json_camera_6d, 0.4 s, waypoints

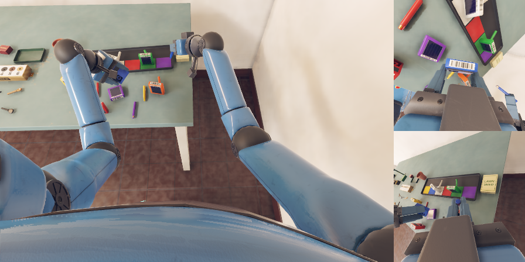R -84 -319 791, -57 -28 77, 82 -26 51, 9. L -303 -219 808, 28 2 96, 61 -77 -16, 59. Camera 733, 0 -45 -89
{"right": {"position": [-0.084, -0.319, 0.791], "rotation": [-0.058, -0.923, -0.380, 0.818, -0.262, 0.511], "gripper": 0.009}, "left": {"position": [-0.303, -0.219, 0.808], "rotation": [-0.737, -0.634, 0.232, 0.614, -0.773, -0.162], "gripper": 0.059}}

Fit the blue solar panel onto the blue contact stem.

{"right": {"position": [-0.084, -0.319, 0.791], "rotation": [-0.058, -0.923, -0.380, 0.818, -0.263, 0.512], "gripper": 0.000}, "left": {"position": [-0.198, -0.266, 0.823], "rotation": [-0.909, -0.224, 0.352, 0.229, -0.973, -0.028], "gripper": 0.048}}
